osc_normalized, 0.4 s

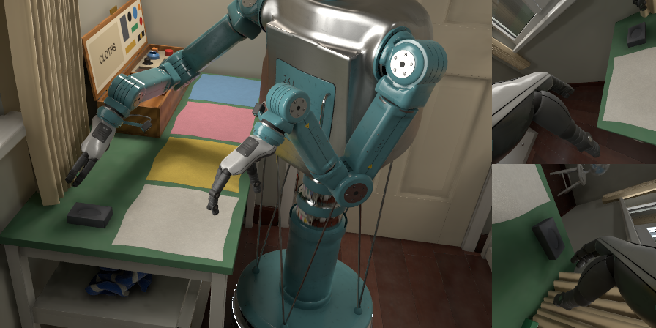R 607 -254 802, 36 -37 -86, 72 70 0, 66, tips 15 6 125, 21 87 125, 4 87 125. L 431 116 879, 0 0 -100, -100 0 0, 96, tips 15 12 123, 21 -106 124, 4 -106 125. Base. Camera 1007 787 1493, -57 -64 -52, -77 63 7

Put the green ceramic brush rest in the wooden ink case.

[0.017, -0.123, -0.012, -0.026, -0.027, 0.001, -0.38, 0.000, 0.000, 0.000, 0.000, 0.000, 0.000, 0.000, 0.000, 0.000, 0.000, 0.000, 0.000, 0.000, 0.000, 0.000, -1.00, 0.000, 0.000, 0.000, 0.000, 0.000, 0.000, 0.000, 0.000, 0.000, 0.000, 0.000, 0.000]
